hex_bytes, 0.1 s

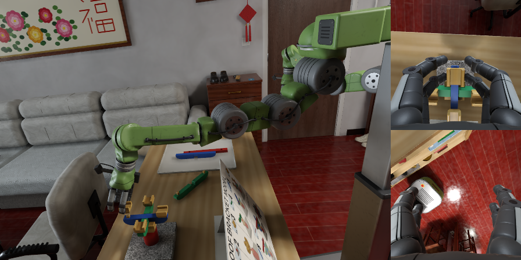R 478 456 1338, -4 100 0, 50 2 87, 126, tips 18 -74 147, 18 74 147, -18 74 147, -18 -74 147. L -311 513 626, -34 94 0, 3 1 100, 29, tips 18 22 147, 18 -22 146, -18 -23 147, -18 23 147. Base. Camera 705, -5 40 91, 99 12 0

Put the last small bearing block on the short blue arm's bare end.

8008008008008008000008008008008008008008008008008008008007F8804819800800800C5D800800800800800800800800800800800800800800800
